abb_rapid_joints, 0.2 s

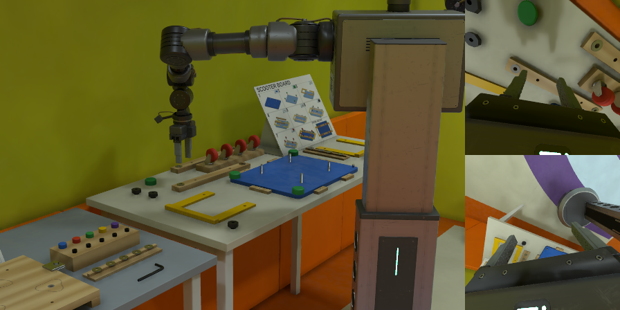R joints 128 34 -125 121 -65 20 -102, 461 -259 342, 0 0 -100, -100 -5 0, 110. L joints 77 88 -108 91 -59 0 -17, 311 655 95, 0 -1 -100, 94 -33 0, 60. Torso joints 854. Base. Camera -1859 338 727, 96 7 -28, 7 -100 0
T_ROB_R: MoveAbsJ [127.8,34.3,-124.8,120.6,-64.7,20.5,-101.6], vmax, fine, tool0;
T_ROB_R: g_MoveTo 110.0;
T_ROB_L: MoveAbsJ [77.3,87.8,-108.2,90.6,-59.0,-0.4,-16.6], vmax, fine, tool0;
T_ROB_L: g_MoveTo 60.4;
Set_torso [853.7];
Set_base [0.0,0.0,0.0];

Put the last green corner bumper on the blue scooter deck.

T_ROB_R: MoveAbsJ [127.8,34.3,-124.8,120.5,-64.7,20.5,-101.6], vmax, fine, tool0;
T_ROB_L: MoveAbsJ [75.2,87.2,-107.9,77.5,-57.8,6.4,-17.8], vmax, fine, tool0;
